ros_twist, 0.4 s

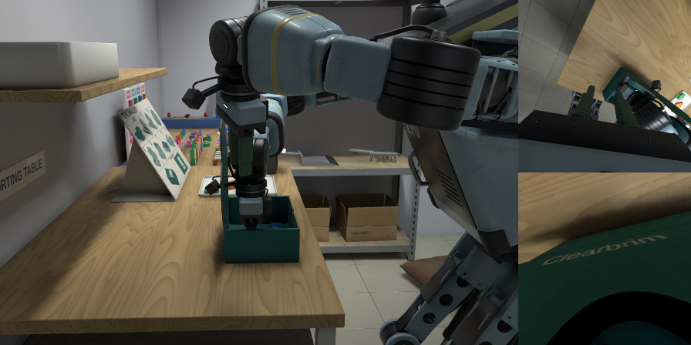R 482 58 16, 0 1 -100, 2 -100 -1, 46. L 498 236 247, 1 -24 -97, 37 -90 23, 36. Base. Camera 477 1060 439, -1 -97 -25, -100 1 -1

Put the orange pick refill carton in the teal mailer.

right_twist: {linear: {x: -0.024, y: -0.020, z: 0.171}, angular: {x: 0.00, y: 0.00, z: 0.00}}
right_gripper: {position: 0.046}
left_twist: {linear: {x: 0.000, y: 0.000, z: 0.000}, angular: {x: 0.00, y: 0.00, z: 0.00}}
left_gripper: {position: 0.036}
cmd_vel: {linear: {x: 0.000, y: 0.000}, angular: {z: 0.000}}
